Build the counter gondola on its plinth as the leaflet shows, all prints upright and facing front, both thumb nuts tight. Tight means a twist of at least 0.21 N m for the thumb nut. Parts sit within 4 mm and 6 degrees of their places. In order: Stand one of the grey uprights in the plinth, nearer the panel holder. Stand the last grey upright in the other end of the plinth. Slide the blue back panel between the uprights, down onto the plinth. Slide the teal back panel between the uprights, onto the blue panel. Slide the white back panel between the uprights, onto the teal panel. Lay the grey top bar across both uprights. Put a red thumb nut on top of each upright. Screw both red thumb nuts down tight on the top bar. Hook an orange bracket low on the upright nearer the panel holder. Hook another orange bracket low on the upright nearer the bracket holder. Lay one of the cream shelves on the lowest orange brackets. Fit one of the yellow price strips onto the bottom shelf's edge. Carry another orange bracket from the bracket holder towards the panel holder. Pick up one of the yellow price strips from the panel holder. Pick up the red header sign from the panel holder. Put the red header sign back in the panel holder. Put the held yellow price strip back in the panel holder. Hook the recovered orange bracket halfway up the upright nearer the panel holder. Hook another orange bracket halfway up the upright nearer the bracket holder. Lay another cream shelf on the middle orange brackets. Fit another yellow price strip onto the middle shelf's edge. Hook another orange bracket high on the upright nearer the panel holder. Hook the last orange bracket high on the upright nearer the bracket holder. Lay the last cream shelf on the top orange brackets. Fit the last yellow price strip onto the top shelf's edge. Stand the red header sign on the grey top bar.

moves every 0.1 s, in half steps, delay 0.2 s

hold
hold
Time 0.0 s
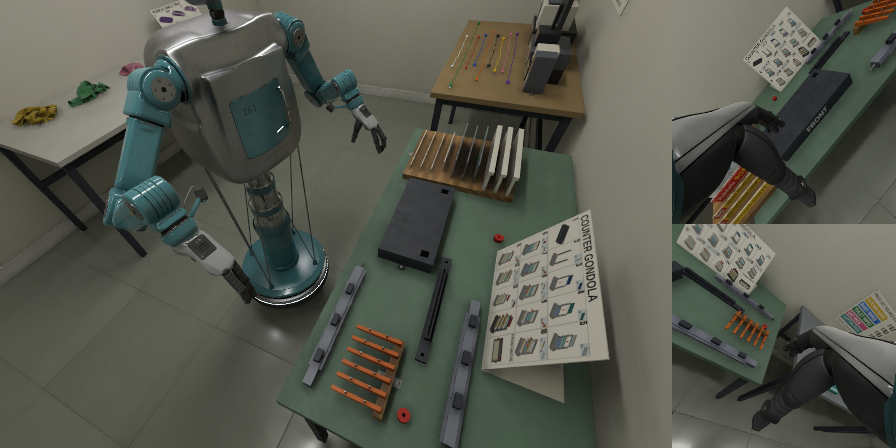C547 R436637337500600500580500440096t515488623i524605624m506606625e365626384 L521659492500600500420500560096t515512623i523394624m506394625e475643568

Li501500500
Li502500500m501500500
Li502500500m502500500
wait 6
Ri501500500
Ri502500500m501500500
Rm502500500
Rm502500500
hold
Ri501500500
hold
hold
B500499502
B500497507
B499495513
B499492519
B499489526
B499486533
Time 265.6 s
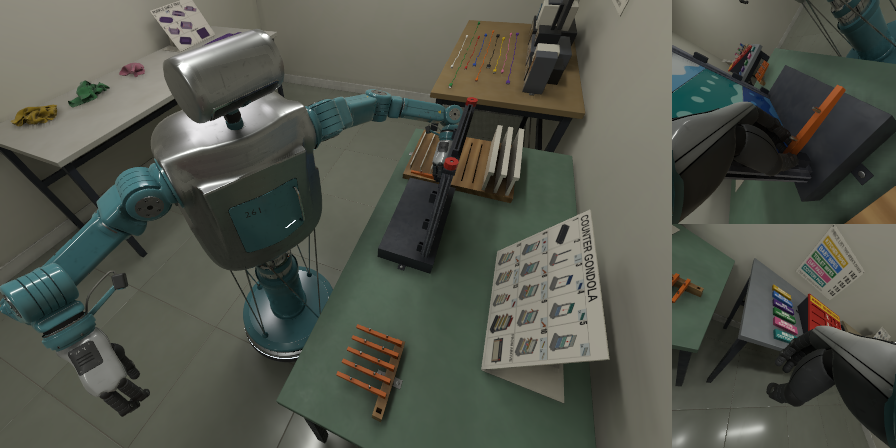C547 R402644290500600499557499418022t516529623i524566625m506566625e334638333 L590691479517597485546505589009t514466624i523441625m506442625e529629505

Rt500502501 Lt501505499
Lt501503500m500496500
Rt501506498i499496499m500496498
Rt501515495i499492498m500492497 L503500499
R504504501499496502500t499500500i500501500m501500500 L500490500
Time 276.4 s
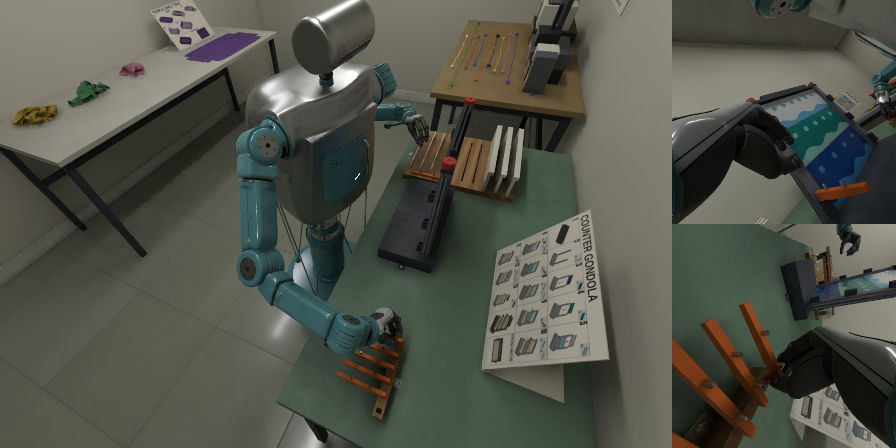C547 R528700330548585477542500591005t515537624i524558625m506557625e442659361 L574667504523550416487587548019t515470624i523437625m506436625e495655549

R504448529503500497500
R507446554508500497500
R509450576508498495500
R510456592508498495500
R510464602510500495500
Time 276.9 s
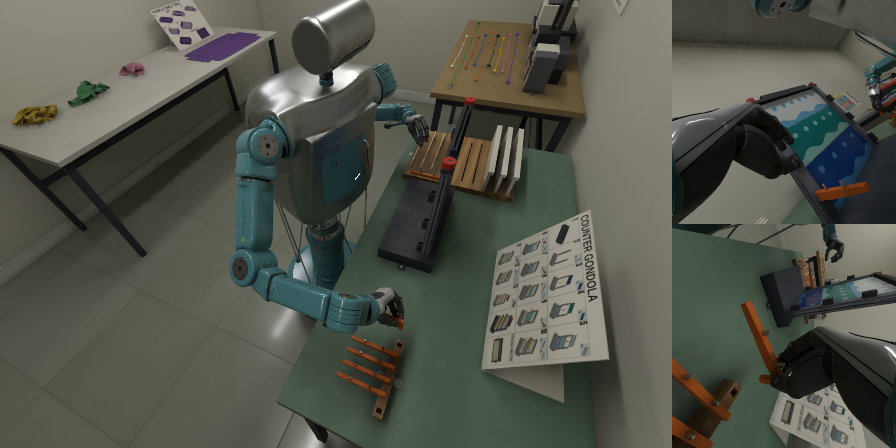C547 R529685341550584480542496591005t515537624i524558625m506557625e438659361 L574667504523550416487587548019t515470624i523437625m506436625e495655549

R511474607510500495500
R512482609508498495500
R516486609508498497500
R518490610508498497500
R521496608508500495500
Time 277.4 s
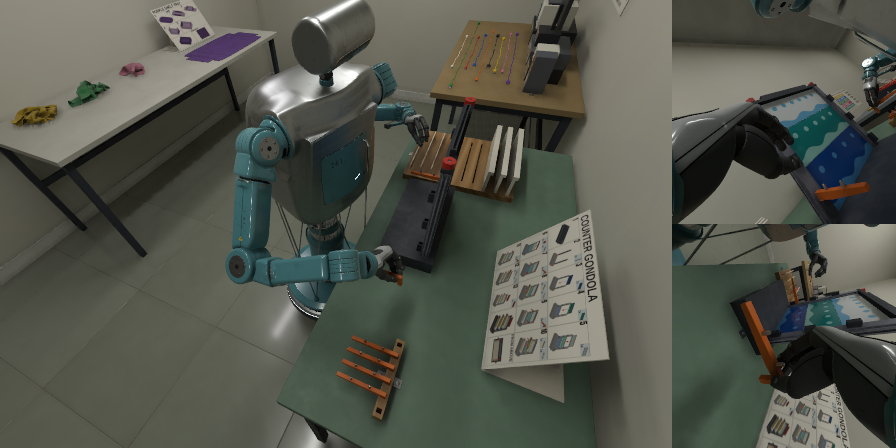C547 R531679370553584487541488590005t515537624i524558625m506557625e434664368 L574667504523550416487587548019t515470624i523437625m506436625e495655549

R526500606510500495500
R532502602510498495500e530536544
R540506590510498495500
R548510570511500494500
R552514543511500494500
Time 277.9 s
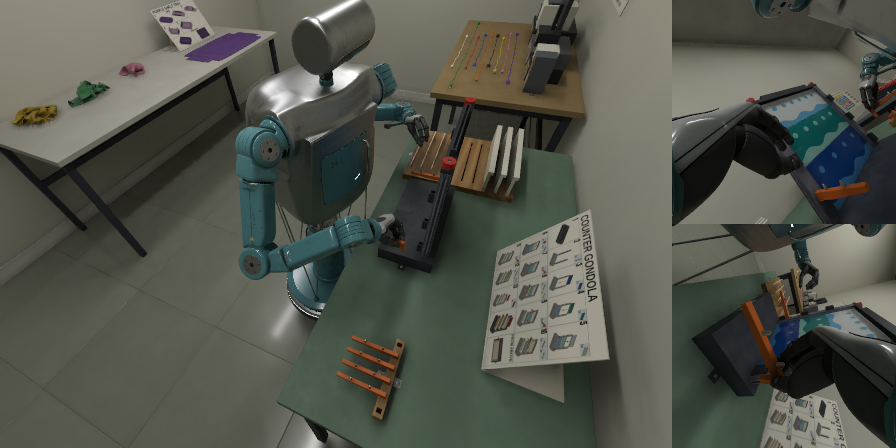C547 R539679398556582494540479589005t515537624i524558625m506557625e440673378 L574667504523550416487587548019t515470624i523437625m506436625e495655549

R551518517511498494500t500515494m499491495
R543514499511498494500
R530510490508500495500
R514506490505500498500
R504502495503500499500
